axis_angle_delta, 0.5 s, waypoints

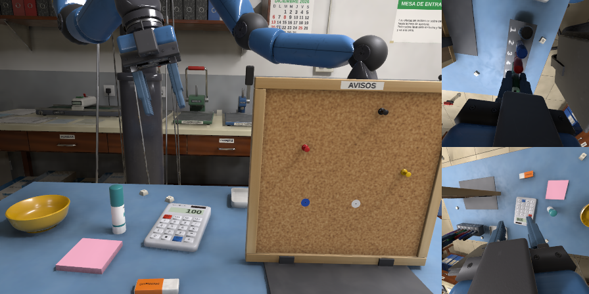R 588 152 255, 24 24 -94, 2 -97 -24, 46. L 499 571 134, -1 0 -100, -99 15 1, 17. Base. Camera 1082 193 309, -96 12 -26, 11 99 2

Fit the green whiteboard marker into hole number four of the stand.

right position: 0.0 0.0 0.0
left position: 0.0 0.0 -2.4; rotation: 0.58 -0.81 0.04 0.1; gripper: 0.0
base: 0.0 0.0 0.0
